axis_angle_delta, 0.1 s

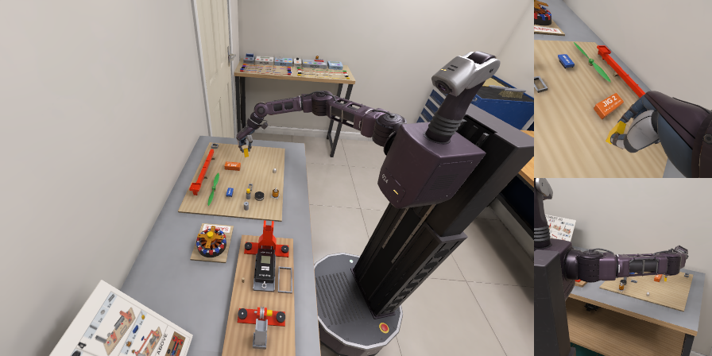R 529 -478 933, -9 16 -98, 100 6 -8, 8, tips 13 24 105, 13 52 106, 5 37 54, -8 35 48, -18 34 44. Base. Camera 641 480 1614, -17 -73 -66, -98 19 4

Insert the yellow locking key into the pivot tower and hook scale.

position: 2.3 4.9 2.1; rotation: -0.39 0.76 -0.51 5.8; gripper: 0.0; thumb: 0.1 1.0 -0.2; index: 0.2 -0.9 -0.3; middle: 0.0 0.1 -0.1; ring: -0.1 0.1 -0.1; little: 0.0 0.0 0.0
base: 0.0 0.0 0.0
